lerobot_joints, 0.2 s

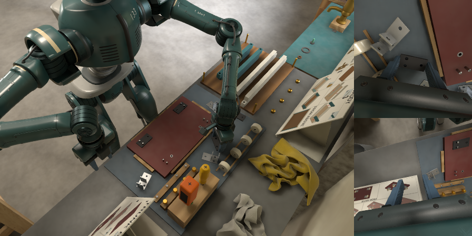R joints 95 78 -89 129 -86 94 -129, 336 -304 199, 0 0 -100, -2 100 0, 44. L joints 80 20 -101 75 85 -73 114, 517 88 29, 0 -1 -100, -84 54 -1, 60. Torso joints 404. Base. Camera 754 -457 963, -37 45 -81, 75 66 2
{"right_j1.pos": 94.8, "right_j2.pos": 77.6, "right_j3.pos": -89.1, "right_j4.pos": 129.5, "right_j5.pos": -85.7, "right_j6.pos": 93.5, "right_j7.pos": -129.1, "right_grip.pos": 40, "left_j1.pos": 80.2, "left_j2.pos": 20.4, "left_j3.pos": -101.4, "left_j4.pos": 75.4, "left_j5.pos": 84.7, "left_j6.pos": -72.9, "left_j7.pos": 113.6, "left_grip.pos": 54, "t1.pos": 404.1, "forward.pos": 0.0, "left.pos": 0.0, "turn_left.pos": 0.0}

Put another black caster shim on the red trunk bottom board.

{"right_j1.pos": 94.8, "right_j2.pos": 77.7, "right_j3.pos": -89.1, "right_j4.pos": 129.5, "right_j5.pos": -85.8, "right_j6.pos": 93.5, "right_j7.pos": -129.1, "right_grip.pos": 40, "left_j1.pos": 83.4, "left_j2.pos": 20.5, "left_j3.pos": -99.3, "left_j4.pos": 78.5, "left_j5.pos": 86.3, "left_j6.pos": -77.0, "left_j7.pos": 115.9, "left_grip.pos": 45, "t1.pos": 404.2, "forward.pos": -0.3, "left.pos": 0.1, "turn_left.pos": 0.0}
